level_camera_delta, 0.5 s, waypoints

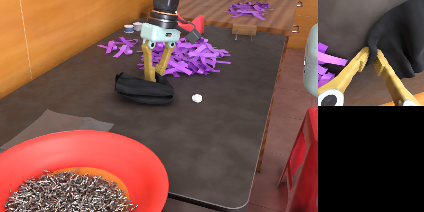R -4 345 801, -14 98 -14, -71 -19 -68, 4. Camera 1026, 1 47 88, 100 -2 0

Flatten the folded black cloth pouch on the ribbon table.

R500494500500500500521
